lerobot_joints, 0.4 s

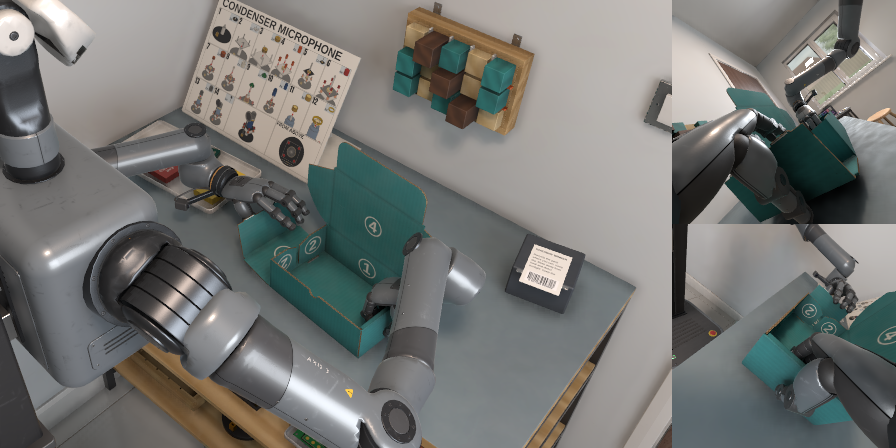R joints 22 54 -29 98 91 -76 -68, 500 -232 28, 0 -1 -100, -7 100 -1, 3, tips 16 41 121, 25 62 122, 6 60 124, -14 60 121. L joints 13 34 -20 89 123 -60 -88, 517 64 63, 14 -75 -64, -12 63 -76, 96, tips 17 13 122, 29 -104 124, 6 -107 124, -18 -107 121. Torso joints 682. Camera -245 -700 1059, 58 47 -67, 67 -73 7
{"right_j1.pos": 21.8, "right_j2.pos": 53.5, "right_j3.pos": -29.4, "right_j4.pos": 98.1, "right_j5.pos": 90.9, "right_j6.pos": -75.6, "right_j7.pos": -68.2, "right_grip.pos": 4, "right_thumb_x.pos": 16.4, "right_thumb_y.pos": 40.9, "right_thumb_z.pos": 120.8, "right_index_x.pos": 24.9, "right_index_y.pos": 61.9, "right_index_z.pos": 122.1, "right_middle_x.pos": 5.6, "right_middle_y.pos": 59.6, "right_middle_z.pos": 123.9, "right_ring_x.pos": -13.7, "right_ring_y.pos": 59.7, "right_ring_z.pos": 121.0, "left_j1.pos": 13.5, "left_j2.pos": 34.4, "left_j3.pos": -20.3, "left_j4.pos": 88.6, "left_j5.pos": 123.4, "left_j6.pos": -59.7, "left_j7.pos": -88.5, "left_grip.pos": 100, "left_thumb_x.pos": 17.0, "left_thumb_y.pos": 12.9, "left_thumb_z.pos": 121.9, "left_index_x.pos": 28.9, "left_index_y.pos": -104.1, "left_index_z.pos": 124.1, "left_middle_x.pos": 5.6, "left_middle_y.pos": -107.0, "left_middle_z.pos": 124.5, "left_ring_x.pos": -18.0, "left_ring_y.pos": -106.9, "left_ring_z.pos": 121.0, "t1.pos": 682.2}

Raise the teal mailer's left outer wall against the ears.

{"right_j1.pos": 21.8, "right_j2.pos": 53.2, "right_j3.pos": -29.8, "right_j4.pos": 97.5, "right_j5.pos": 90.6, "right_j6.pos": -75.4, "right_j7.pos": -68.3, "right_grip.pos": 0, "right_thumb_x.pos": 21.3, "right_thumb_y.pos": 67.0, "right_thumb_z.pos": 107.5, "right_index_x.pos": 24.0, "right_index_y.pos": 54.3, "right_index_z.pos": 119.9, "right_middle_x.pos": 5.6, "right_middle_y.pos": 45.6, "right_middle_z.pos": 118.0, "right_ring_x.pos": -13.8, "right_ring_y.pos": 61.9, "right_ring_z.pos": 120.3, "left_j1.pos": 13.5, "left_j2.pos": 34.8, "left_j3.pos": -20.4, "left_j4.pos": 94.1, "left_j5.pos": 122.6, "left_j6.pos": -56.8, "left_j7.pos": -84.1, "left_grip.pos": 100, "left_thumb_x.pos": 16.9, "left_thumb_y.pos": 13.1, "left_thumb_z.pos": 121.9, "left_index_x.pos": 28.5, "left_index_y.pos": -105.8, "left_index_z.pos": 123.7, "left_middle_x.pos": 5.6, "left_middle_y.pos": -107.1, "left_middle_z.pos": 124.2, "left_ring_x.pos": -18.2, "left_ring_y.pos": -106.3, "left_ring_z.pos": 121.1, "t1.pos": 681.9}
